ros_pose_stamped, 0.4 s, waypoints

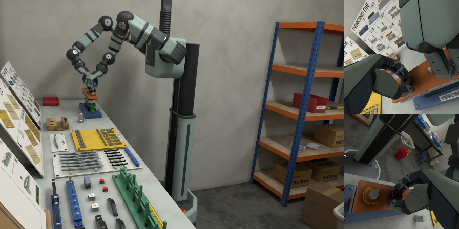R 462 -110 141, 1 1 -100, -79 61 0, 24, tips 13 19 104, 20 55 105, 5 57 105, -8 36 47. L 464 -6 141, 0 0 -100, -96 -29 0, 25, tips 12 -20 105, 20 -57 105, 5 -57 105, -8 -36 47. Base. Camera 734 1626 470, -41 -87 -26, -91 41 8
right_pose: {position: {x: 0.4617, y: -0.1101, z: 0.1414}, orientation: {x: -0.442, y: 0.897, z: 0.001, w: 0.004}}
right_gripper: {position: 0.0244}
right_thumb: {thumb_x: 0.0129, thumb_y: 0.0190, thumb_z: 0.1045}
right_index: {index_x: 0.0204, index_y: 0.0552, index_z: 0.1052}
right_middle: {middle_x: 0.0052, middle_y: 0.0567, middle_z: 0.1052}
right_ring: {ring_x: -0.0081, ring_y: 0.0356, ring_z: 0.0468}
left_pose: {position: {x: 0.4642, y: -0.0064, z: 0.1407}, orientation: {x: 0.804, y: -0.595, z: 0.001, w: 0.001}}
left_gripper: {position: 0.0248}
left_thumb: {thumb_x: 0.0117, thumb_y: -0.0197, thumb_z: 0.1047}
left_index: {index_x: 0.0198, index_y: -0.0573, index_z: 0.1051}
left_middle: {middle_x: 0.0053, middle_y: -0.0570, middle_z: 0.1052}
left_ring: {ring_x: -0.0085, ring_y: -0.0358, ring_z: 0.0472}
base: {forward: 0.0000, left: 0.0000, turn_left: 0.000}

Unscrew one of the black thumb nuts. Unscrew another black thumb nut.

right_pose: {position: {x: 0.4627, y: -0.1106, z: 0.1413}, orientation: {x: -0.102, y: 0.995, z: 0.001, w: 0.003}}
right_gripper: {position: 0.0339}
right_thumb: {thumb_x: 0.0127, thumb_y: 0.0158, thumb_z: 0.1040}
right_index: {index_x: 0.0207, index_y: 0.0617, index_z: 0.1052}
right_middle: {middle_x: 0.0052, middle_y: 0.0619, middle_z: 0.1051}
right_ring: {ring_x: -0.0082, ring_y: 0.0346, ring_z: 0.0508}
left_pose: {position: {x: 0.4642, y: -0.0064, z: 0.1408}, orientation: {x: 0.547, y: -0.837, z: 0.002, w: 0.001}}
left_gripper: {position: 0.0337}
left_thumb: {thumb_x: 0.0117, thumb_y: -0.0155, thumb_z: 0.1046}
left_index: {index_x: 0.0198, index_y: -0.0615, index_z: 0.1052}
left_middle: {middle_x: 0.0052, middle_y: -0.0623, middle_z: 0.1052}
left_ring: {ring_x: -0.0085, ring_y: -0.0351, ring_z: 0.0474}
base: {forward: -0.0001, left: 0.0000, turn_left: 0.000}
